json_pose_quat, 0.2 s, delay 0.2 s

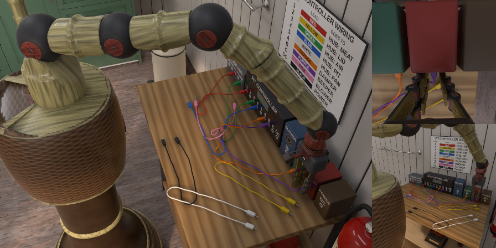R 707 -358 60, 0 0 -100, 2 -100 0, 22. Base. Camera 160 -952 1088, 19 68 -71, 96 -29 -3
{"arm": {"position": [0.707, -0.358, 0.060], "rotation": [0.001, 1.000, 0.008, -0.001], "gripper": 0.022}, "base": [0.000, 0.000, 0.000]}

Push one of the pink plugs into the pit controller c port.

{"arm": {"position": [0.690, -0.304, 0.095], "rotation": [0.001, 1.000, 0.030, 0.000], "gripper": 0.025}}
